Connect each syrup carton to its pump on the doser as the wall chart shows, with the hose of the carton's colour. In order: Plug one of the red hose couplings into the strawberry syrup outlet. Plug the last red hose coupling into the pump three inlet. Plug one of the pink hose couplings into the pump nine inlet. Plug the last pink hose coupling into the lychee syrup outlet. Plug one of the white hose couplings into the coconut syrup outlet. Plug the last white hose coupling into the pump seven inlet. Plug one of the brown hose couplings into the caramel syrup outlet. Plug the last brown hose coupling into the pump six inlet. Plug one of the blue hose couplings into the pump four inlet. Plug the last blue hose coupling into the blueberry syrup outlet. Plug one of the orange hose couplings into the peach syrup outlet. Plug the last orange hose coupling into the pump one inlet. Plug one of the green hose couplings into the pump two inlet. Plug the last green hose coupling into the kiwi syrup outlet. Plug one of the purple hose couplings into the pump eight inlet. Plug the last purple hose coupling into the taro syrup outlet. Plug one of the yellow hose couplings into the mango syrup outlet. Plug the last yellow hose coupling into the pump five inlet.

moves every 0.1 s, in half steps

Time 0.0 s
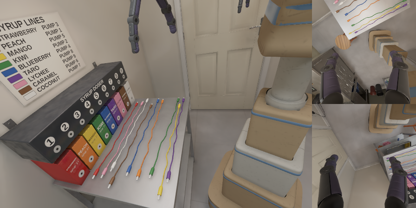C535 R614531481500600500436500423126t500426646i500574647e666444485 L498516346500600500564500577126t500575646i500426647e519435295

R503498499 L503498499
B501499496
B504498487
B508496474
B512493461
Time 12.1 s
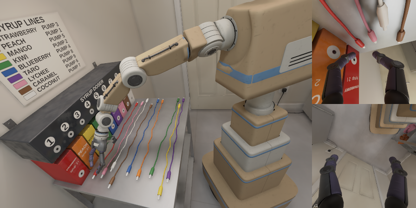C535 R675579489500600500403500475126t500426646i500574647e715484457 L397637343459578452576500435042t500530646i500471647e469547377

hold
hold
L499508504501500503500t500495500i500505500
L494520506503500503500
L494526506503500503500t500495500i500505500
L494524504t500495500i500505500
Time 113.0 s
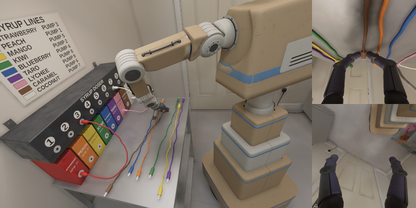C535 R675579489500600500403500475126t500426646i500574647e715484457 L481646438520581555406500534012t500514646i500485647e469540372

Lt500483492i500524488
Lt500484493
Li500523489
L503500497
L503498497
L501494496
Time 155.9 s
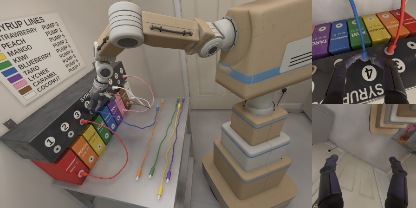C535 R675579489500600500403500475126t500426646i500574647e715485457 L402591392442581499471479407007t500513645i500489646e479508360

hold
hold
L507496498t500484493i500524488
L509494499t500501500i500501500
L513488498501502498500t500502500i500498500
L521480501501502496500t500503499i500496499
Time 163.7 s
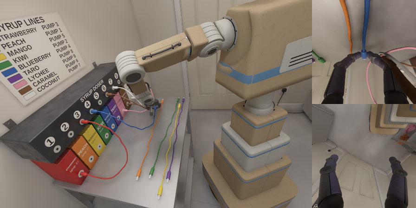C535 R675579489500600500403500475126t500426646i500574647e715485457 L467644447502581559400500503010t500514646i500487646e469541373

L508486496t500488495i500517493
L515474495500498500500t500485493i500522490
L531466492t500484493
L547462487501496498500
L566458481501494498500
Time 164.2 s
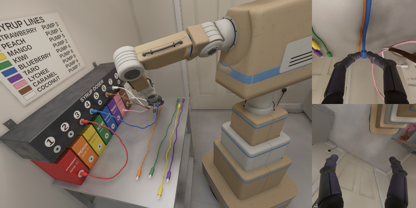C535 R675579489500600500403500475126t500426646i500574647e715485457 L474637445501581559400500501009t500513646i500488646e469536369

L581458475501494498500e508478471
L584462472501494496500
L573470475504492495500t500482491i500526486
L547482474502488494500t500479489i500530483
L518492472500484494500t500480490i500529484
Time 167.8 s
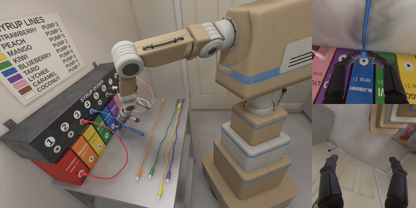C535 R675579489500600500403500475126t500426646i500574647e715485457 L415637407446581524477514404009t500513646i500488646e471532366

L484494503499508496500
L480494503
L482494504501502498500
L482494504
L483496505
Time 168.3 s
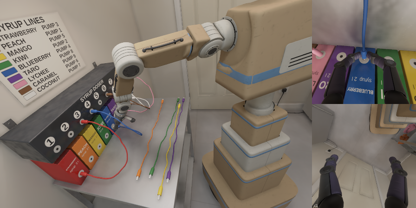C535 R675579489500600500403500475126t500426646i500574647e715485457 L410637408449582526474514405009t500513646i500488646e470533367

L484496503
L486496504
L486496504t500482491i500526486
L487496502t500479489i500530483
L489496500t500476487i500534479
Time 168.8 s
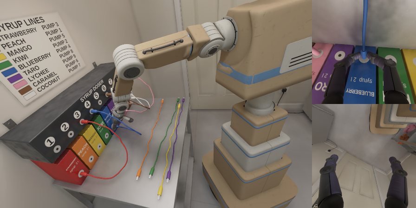C535 R675579489500600500403500475126t500426646i500574647e715485457 L407637409450583526474514405008t500512645i500488646e470535369

L489496502t500474485i500538476
L483496505t500471483i500541472
L477496505t500470482i500542470
L472496507
L472498507
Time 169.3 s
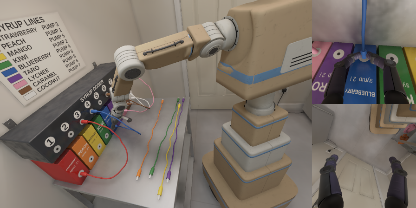C535 R676579489500600500403500475126t500426646i500574647e715485457 L405637410450583526474514405007t500512645i500488645e469536370

L477500505
L480498503
L487498502
L496498501
L503496499
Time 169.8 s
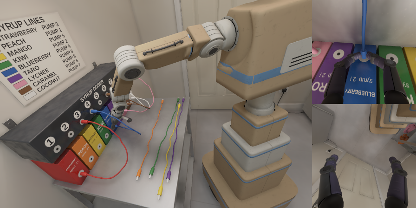C535 R676579489500600500403500475126t500426646i500574647e715485457 L405637410450582526474514405007t500512645i500488646e469536370

L508496496
L508496496
Lt500472484i500539474
Lt500472483i500540472
Lt500470482i500542471
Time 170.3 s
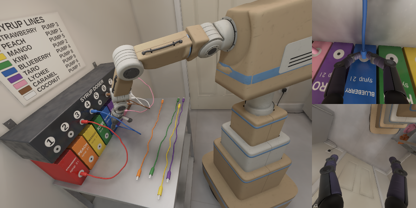C535 R675579489500600500403500475126t500426646i500574647e715485456 L406637410449582526474514405007t500512645i500488646e469535369

Lt500477488i500534480
Lt500492497i500513495
L508492496t500501500i500499500
L513488494t500503500i500497500
L522482491501498498500t500505499i500496499
L534476487501496496500t500516500i500484500
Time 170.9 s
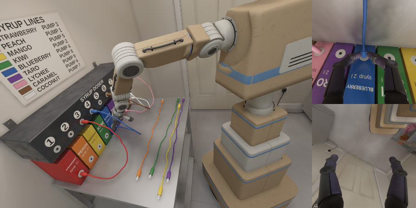C535 R675579489500600500403500475126t500426646i500574647e715485456 L408635409449582526475514404014t500515645i500485646e470533367

L546474484502494494500i500486500
L562474481503492492500t500509501
L574476477504490489500i500496500
L576480476505490487500e520464467
L578482477505490487500
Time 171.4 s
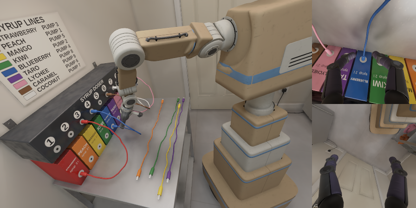C535 R675579489500600500403500475126t500426646i500574647e715485457 L426629403455586524484519403041t500529646i500471646e474523360

L580486477505490487500
L580488477505490487500
L582490478505488485500t500501500
L581492480505488485500
L580494477505486487500
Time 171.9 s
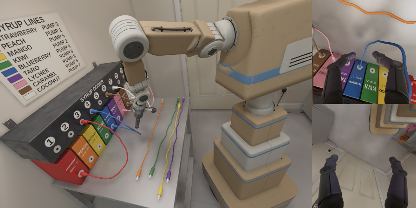C535 R675579489500600500403500475126t500426646i500574647e715485457 L448627398462590524497525403042t500530646i500471646e479515355

L582496478505484487500
L585498475505482485500
L587500469505480485500
L585502458503474486500
L574504446501468485500
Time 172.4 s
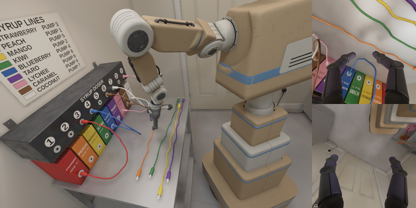C535 R675579489500600500403500475126t500426646i500574647e715485457 L470628390469593520520527406042t500530646i500471646e483512351

L552506431498466489500
L526504420493466491500e516488484
L499502413489466494500
L482502407485464495500
L473504408484466497500
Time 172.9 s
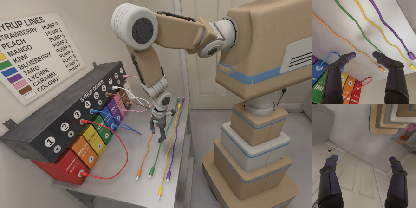C535 R675579489500600500403500475126t500426646i500574647e715485457 L472630368472596503551518416042t500530646i500471646e486508349

L469504408482466498500
L470506411482466498500
L476508417481468500500
L484512426480468502500
L491514435482468504500
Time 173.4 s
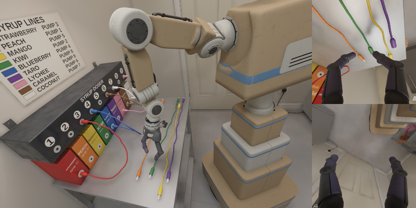C535 R675579489500600500403500475126t500426646i500574647e715485457 L466632347475595482572506431042t500530646i500471646e483509353

L494514445481466506500
L493514453479468505500
L487512466478468507500
L477510475478468509500
L464506487478470509500
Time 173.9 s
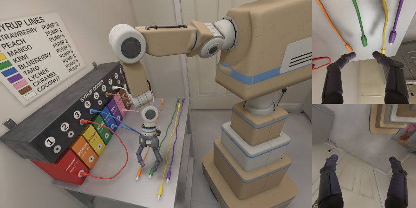C535 R675579489500600500403500475126t500426646i500574647e715485457 L463636335479588458589500455042t500530646i500471646e476518359

L456504499480474508500
L452502509485478507500
L454500511488484504500
L465500509492492504500
L479500505
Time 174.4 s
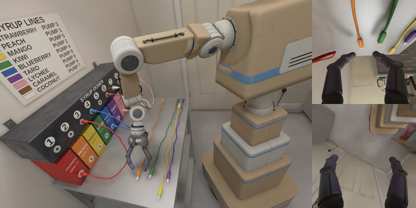C535 R675579489500600500403500475126t500426646i500574647e715485457 L450637336483581444596500471042t500530646i500471646e472527364

L490498503499500502500
L497498501
hold
hold
hold
L501508503t500494500i500504501
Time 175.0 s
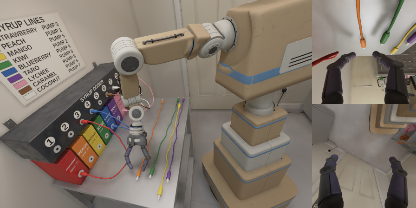C535 R675579489500600500403500475126t500426646i500574647e715485457 L449638337483581444596500471042t500530646i500471646e472528364

L501520504
L501526503t500494500i500505500
L502524501t500494500i500506500
L502520501500500500500t500494500i500506500
L502514501t500494500i500506500
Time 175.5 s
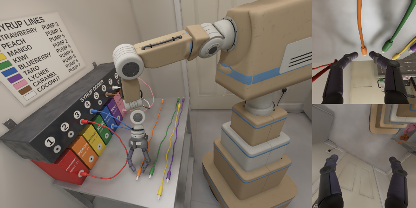C535 R675579489500600500403500475126t500426646i500574647e715485457 L449644338483581444596500471025t500520646i500478647e470534367

L502510501t500494500i500506500
L501506498t500494500i500506500
L503506499t500494500i500506500
L503506499t500494500i500506500
L502502501t500497499i500505498
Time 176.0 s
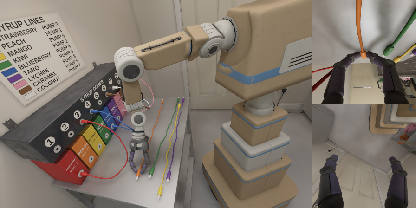C535 R675579489500600500403500475126t500426646i500574647e715485457 L449646338483581444596500471012t500513647i500485647e470536368

L502500501t500492496i500514494
L500498500t500486493i500523489
Lt500484492i500524488
L503492499t500483492i500524488
L503488499
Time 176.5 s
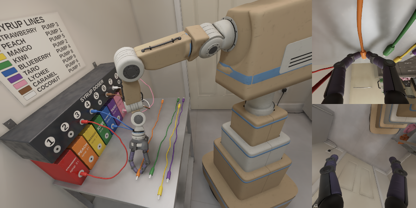C535 R675579489500600500403500475126t500426646i500574647e715485457 L449646338483581444596500471009t500512646i500486646e470536368

L503484499
L503484499
L503488499
hold
hold
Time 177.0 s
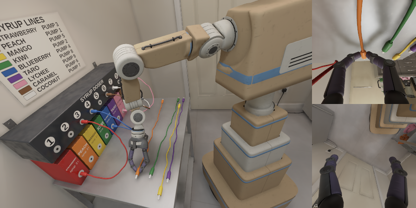C535 R675579489500600500403500475126t500426646i500574647e715485457 L449644338483581444596500471009t500512646i500486646e470534367

L505486498500502500500t500481490i500529485
L513474494498506499500t500472483i500541473
L523464489497512501500t500470481i500543470
L536464483496520505500t500470481
L543466481494528506500
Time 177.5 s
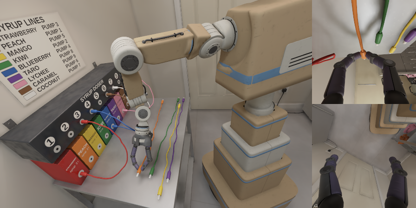C535 R675579489500600500403500475126t500426646i500574647e715485457 L454637336475579444592501460007t500510645i500487646e472528365

L545470482494534506500e507482486
L537476485494536506500e506490489
L529478491493538508500
L516480497491538507500
L502482505494538506500
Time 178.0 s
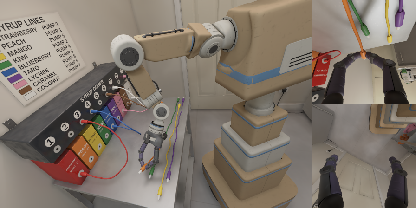C535 R675579489500600500403500475126t500426646i500574647e715485457 L460631334453573451573502432007t500510645i500487646e473525363

L493486508492538506500
L488486509492536506500
L488490509492530504500
L487492508493528502500
L486496510492526499500
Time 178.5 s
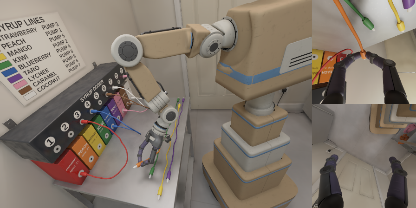C535 R675579489500600500403500475126t500426646i500574647e715485457 L457629336438568461551498414007t500510645i500487646e472524364

L481496510492526499500
L469496510490528499500t500471482i500544469
L457494513489532496500
L443492516487536493500
L434488519486538491500
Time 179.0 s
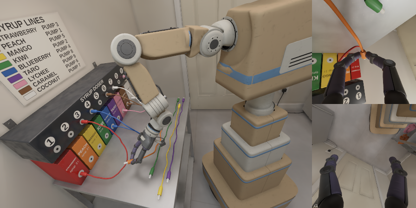C535 R675579489500600500403500475126t500426646i500574647e715485457 L446628340432567472525486404007t500510645i500487646e471525367

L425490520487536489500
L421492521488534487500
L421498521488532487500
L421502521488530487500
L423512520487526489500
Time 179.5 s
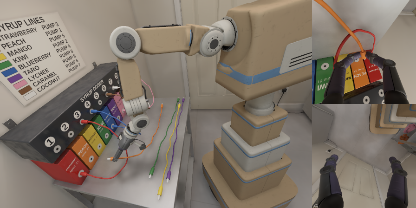C535 R675579489500600500403500475126t500426646i500574647e715485457 L424628346433573484494474404007t500510645i500487646e472520368

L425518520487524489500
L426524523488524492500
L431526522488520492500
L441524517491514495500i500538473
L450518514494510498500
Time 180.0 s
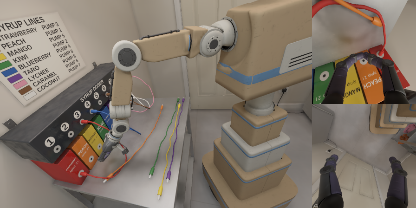C535 R675579489500600500403500475126t500426646i500574647e715485457 L405636352436576489475466410000t500504643i500495643e470529369

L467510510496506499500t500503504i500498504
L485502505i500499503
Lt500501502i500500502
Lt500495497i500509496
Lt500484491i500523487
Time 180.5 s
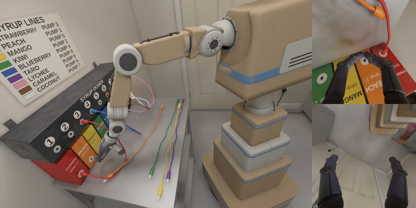C535 R675579489500600500403500475126t500426646i500574647e715485456 L402637353436576489473465411000t500506645i500494646e470532369

L506496496503494499500t500490495i500517491
L510496491504488499500t500506500i500498498
L513496488506484500500t500521501i500480501
L514496486507482498500t500523501i500476501
L515494486507480498500
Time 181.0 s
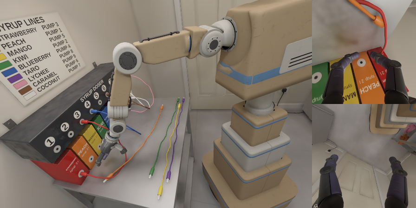C535 R675579489500600500403500475126t500426646i500574647e715485457 L404637351438577486482469407026t500523646i500481646e470531369

L515496486507480498500
L515496486509478499500
L514496486508478501500i500499500
L514496484508478501500
L514496484509476499500
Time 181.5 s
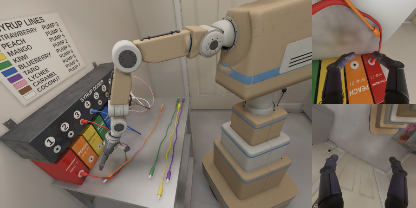C535 R675579489500600500403500475126t500426646i500574647e715485457 L408637347443579479503477403043t500530646i500471646e470529369

L514496484509476499500
L514498486508478501500
L514500486508478503500
L512498485508476501500
L511498487508476501500
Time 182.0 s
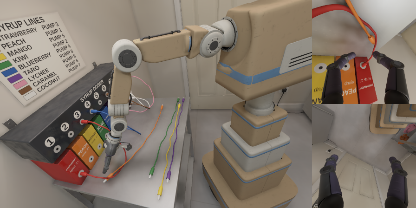C535 R675579489500600500403500475126t500426646i500574647e715485457 L411637343447581474522484404043t500530646i500471646e470528368

L509500486508478503500
L511502487509478503500
L509500486509478503500
L510502484509474503500
L511504481511468506500
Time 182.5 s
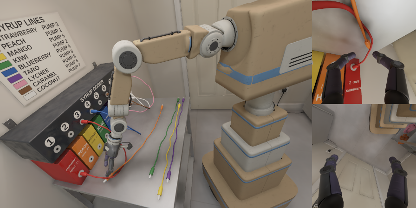C535 R675579489500600500403500475126t500426646i500574647e715485457 L413638339451582469545493411043t500530646i500471646e470529368

L510504482509470505500
L507502486507474505500
L506500489505482504500
L505500493503488503500
hold
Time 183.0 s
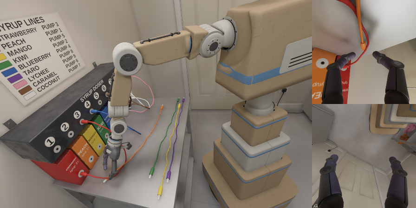C535 R675579489500600500403500475126t500426646i500574647e715485457 L414639336455582464561500421043t500530646i500471646e470531368

L503498499
hold
hold
L499502504494502494500t500492500i500508500
L495506509485502488500t500496499i500505499
L492506512478502484500t500486496i500521494
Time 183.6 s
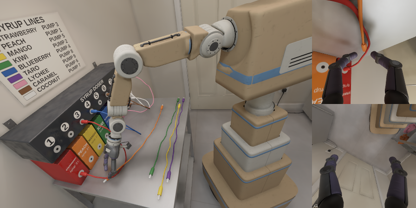C535 R675579489500600500403500475126t500426646i500574647e715485457 L414641337459582459560491421032t500525645i500476646e470533369

L493508513476504483500t500496500i500504500
L497510508485502488500i500501502
L501512503t500500501i500501501
L502510501t500486495i500521492
L501508503t500496499i500506498
